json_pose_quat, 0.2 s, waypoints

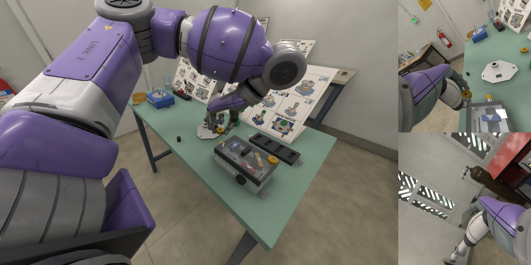R 454 -299 495, 96 27 5, 28 -95 -11, 96, tips 15 -12 123, 21 106 124, 4 106 125, -13 107 122. L 441 280 126, 0 1 -100, 35 -94 -1, 18, tips 15 -30 124, 24 -64 126, 6 -63 125, -10 -43 56. Base. Head 49 37. Camera 169 65 374, 52 60 -61, 76 -65 0
{"right": {"position": [0.454, -0.299, 0.495], "rotation": [0.140, -0.689, -0.057, -0.709], "gripper": 0.096, "thumb": [0.015, -0.012, 0.123], "index": [0.021, 0.106, 0.124], "middle": [0.004, 0.106, 0.125], "ring": [-0.013, 0.107, 0.122]}, "left": {"position": [0.441, 0.280, 0.126], "rotation": [0.006, -0.984, -0.180, -0.003], "gripper": 0.018, "thumb": [0.015, -0.030, 0.124], "index": [0.024, -0.064, 0.126], "middle": [0.006, -0.063, 0.125], "ring": [-0.010, -0.043, 0.056]}, "base": [0.000, 0.000, 0.000], "head": [0.863, 0.654]}

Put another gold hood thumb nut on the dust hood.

{"right": {"position": [0.454, -0.298, 0.496], "rotation": [0.140, -0.688, -0.058, -0.710]}, "left": {"position": [0.440, 0.261, 0.115], "rotation": [0.001, -0.984, -0.180, 0.000], "gripper": 0.003, "thumb": [0.017, -0.045, 0.120], "index": [0.022, -0.055, 0.123], "middle": [0.005, -0.057, 0.123], "ring": [-0.010, -0.042, 0.057]}}
